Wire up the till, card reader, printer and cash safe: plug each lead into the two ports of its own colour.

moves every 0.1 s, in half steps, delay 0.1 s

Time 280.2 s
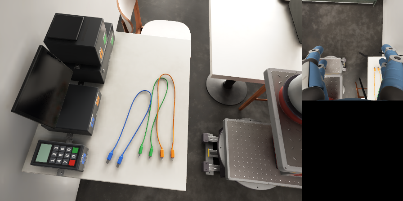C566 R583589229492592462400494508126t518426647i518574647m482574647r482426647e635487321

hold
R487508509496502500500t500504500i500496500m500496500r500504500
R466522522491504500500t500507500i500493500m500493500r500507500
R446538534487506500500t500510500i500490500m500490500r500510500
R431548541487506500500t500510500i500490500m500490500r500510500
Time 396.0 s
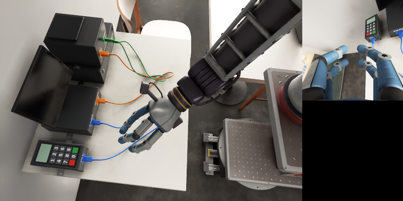C566 R494624281426550455495563577020t518482647i518518647m482518647r482482647e573504312

R531436495504498500500
R517462498
hold
hold
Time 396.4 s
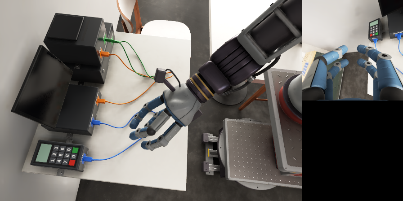C566 R501610280427551455494561579020t518482647i518518647m482518647r482482647e591495312

hold
Rt500499500i500501500m500501500r500499500
Rt500495500i500505500m500505500r500496500
Rt500492500i500508500m500508500r500492500
Rt500490500i500511500m500510500r500490500
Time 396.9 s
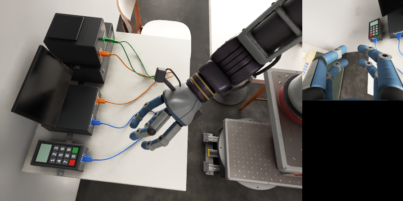C566 R501610280427551455494561579025t518479647i518520647m482521647r482480647e591495312

Rt500489500i500512500m500511500r500488500
Rt500489500i500512500m500512500r500488500
Rt500489500i500512500m500512500r500488500
Rt500489500i500512500m500512500r500488500
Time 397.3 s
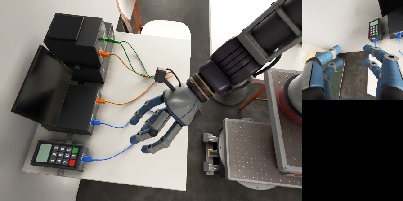C566 R501610280427551455494561579052t518465647i518534647m482534647r482466647e591495312

Rt500489500i500512500m500512500r500488500
hold
hold
hold
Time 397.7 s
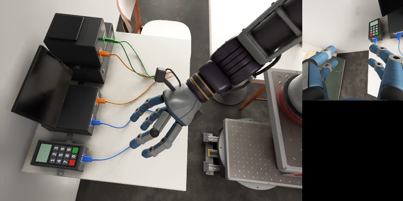C566 R501610280427551455494561579077t518453647i518546647m482546647r482454647e591495312

hold
hold
hold
hold
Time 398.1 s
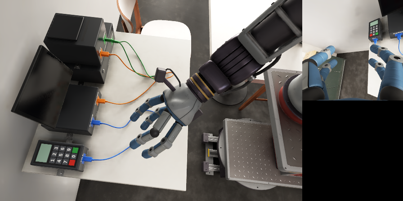C566 R501610280427551455494561579078t518453647i518547647m482547647r482453647e591495312

hold
hold
